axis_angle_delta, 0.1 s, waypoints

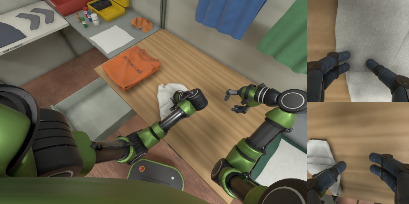R 499 -260 992, 21 17 -96, -51 -82 -26, 39, tips 0 -29 145, 12 27 146, -12 28 147. L 507 -27 832, 14 0 -99, 52 85 7, 26, tips 0 22 145, 12 -21 147, -12 -21 147. Base. Head 15 60. Camera 97 16 1557, 48 13 -87, 26 -97 0

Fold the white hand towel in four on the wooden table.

right position: 0.0 0.0 0.0; rotation: 0.20 -0.65 0.74 0.5; thumb: 0.0 0.0 0.0; index: 0.0 0.0 0.0; middle: 0.0 0.0 0.0
left position: 0.0 0.0 -0.6; rotation: 0.34 -0.93 -0.11 0.3; gripper: 2.7; thumb: 0.0 0.0 0.0; index: 0.0 0.0 0.0; middle: 0.0 0.0 0.0
base: 0.0 0.0 0.0
head: -0.1 0.0
